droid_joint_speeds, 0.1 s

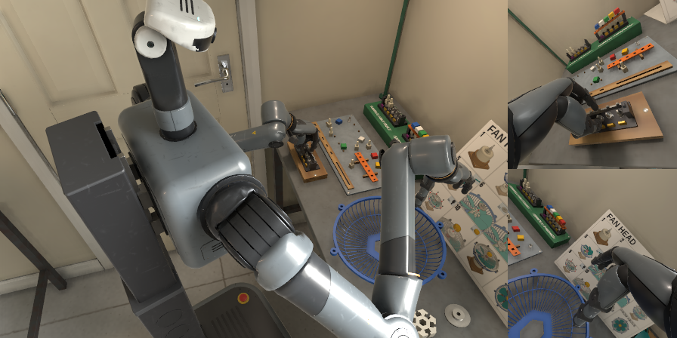R joints 22 49 -19 125 34 -89 43, 560 -233 194, 0 0 -100, 100 0 0, 96, tips 17 -13 122, 29 106 123, 6 107 125, -18 107 121. L joints -4 26 -26 125 -1 -75 38, 491 189 46, 5 -1 -100, -100 -5 -5, 8, tips 17 -29 124, 25 -64 125, 6 -44 71, -13 -40 64. Torso joints 664. Base. Camera -68 -530 897, 31 62 -72, 86 -51 -7

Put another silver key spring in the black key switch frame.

[0.00, 0.00, 0.00, 0.00, 0.00, 0.00, 0.00, 0.00, 0.000, 0.000, 0.000, 0.000, 0.000, 0.000, 0.000, 0.000, 0.000, 0.000, 0.000, 0.000, 0.01, 0.00, 0.00, 0.02, 0.01, -0.03, 0.00, 0.92, 0.000, 0.000, 0.000, 0.004, 0.016, 0.002, 0.000, 0.000, 0.000, 0.000, 0.000, 0.000, 0.000, 0.000, 0.000, 0.00]
